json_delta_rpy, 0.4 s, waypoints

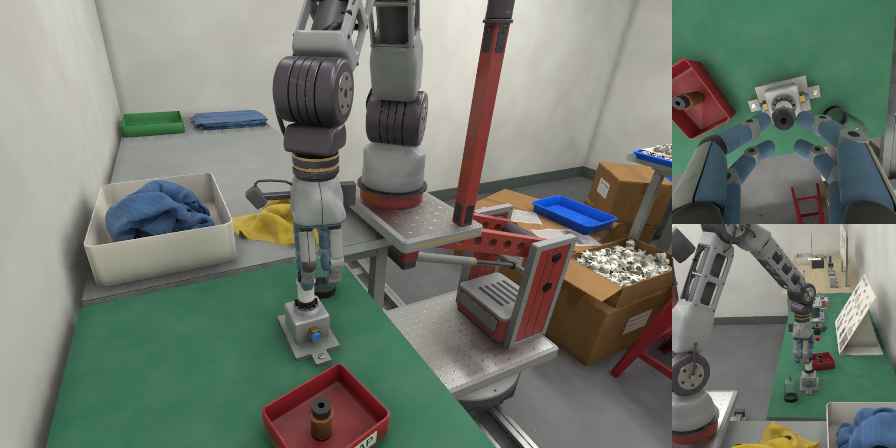R 630 337 117, 0 0 -100, -21 -98 0, 28, tips 18 -22 147, 18 22 146, -18 20 146, -18 -19 146. Camera 798 779 433, -36 -81 -45, -92 40 1

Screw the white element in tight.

{"arm": {"position": {"x": 4.0, "y": -15.9, "z": -0.1}, "rotation": {"roll": 0.0, "pitch": 0.0, "yaw": 56.5}, "thumb": {"thumb_x": 0.0, "thumb_y": 0.2, "thumb_z": 0.0}, "index": {"index_x": 0.0, "index_y": 0.6, "index_z": -0.1}, "middle": {"middle_x": 0.0, "middle_y": 2.4, "middle_z": 0.3}, "ring": {"ring_x": 0.0, "ring_y": -2.2, "ring_z": 0.5}}}
